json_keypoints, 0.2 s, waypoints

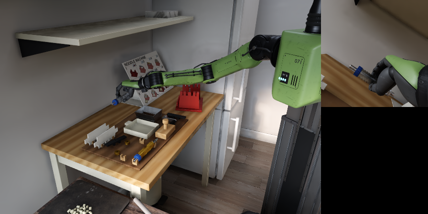R 530 -635 973, 34 -36 -87, 53 -68 50, 21, tips 16 30 124, 23 66 125, 7 66 125, -10 43 56. Base. Camera 887 536 1467, -41 -82 -41, -89 45 0
{"arm": {"points": [488.5, -591.6, 1077.3, 518.8, -620.9, 963.0, 540.9, -649.2, 983.6], "thumb": [15.6, 29.7, 123.8], "index": [22.9, 66.1, 125.0], "middle": [7.4, 66.2, 124.6], "ring": [-10.1, 42.7, 55.7]}, "base": [0.0, 0.0, 0.000]}

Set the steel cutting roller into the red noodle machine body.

{"arm": {"points": [472.1, -604.8, 1087.8, 514.9, -640.6, 980.7, 531.4, -656.3, 996.0], "thumb": [20.2, 67.9, 104.7], "index": [20.6, 46.0, 118.0], "middle": [5.2, 48.2, 116.7], "ring": [-10.1, 42.4, 56.1]}, "base": [-0.4, 0.0, 0.001]}
